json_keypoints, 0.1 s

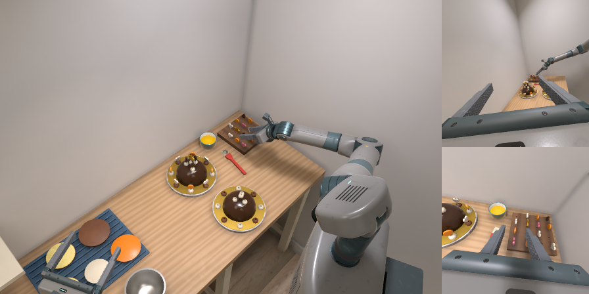R 502 -753 1021, 71 -28 -64, -37 -93 0, 56. L 684 133 1337, 11 -99 -7, -99 -10 -8, 128. Base. Camera 207 482 2342, 21 -63 -75, -93 -37 5
{"right": {"points": [416.5, -719.0, 1098.0, 516.0, -717.6, 1020.9, 488.0, -788.6, 1021.1]}, "left": {"points": [671.1, 252.2, 1345.6, 610.4, 125.8, 1331.1, 757.2, 140.5, 1342.9]}, "base": [0.0, 0.0, 0.000]}

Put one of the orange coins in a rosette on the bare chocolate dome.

{"right": {"points": [433.0, -727.3, 1067.1, 527.3, -739.0, 990.0, 509.7, -783.6, 990.1]}, "left": {"points": [671.4, 252.0, 1345.2, 610.7, 125.6, 1330.8, 757.5, 140.4, 1342.7]}}
